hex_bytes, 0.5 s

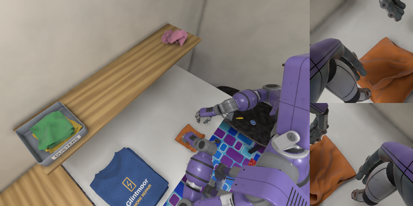R 307 952 491, -2 100 -7, -96 0 29, 20, tips 15 30 125, 21 64 125, 4 64 125, -13 65 121. L 222 976 360, 4 100 1, 53 -2 -85, 23, tips 14 -28 124, 21 -66 125, 4 -66 126, -13 -67 122. Base. Camera 1826, 0 83 56, 100 0 0

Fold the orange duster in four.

800800800800800800CB88008008008008008008008008008008008008948069898307EF73CC13800800800800800800800800800800800800800800800
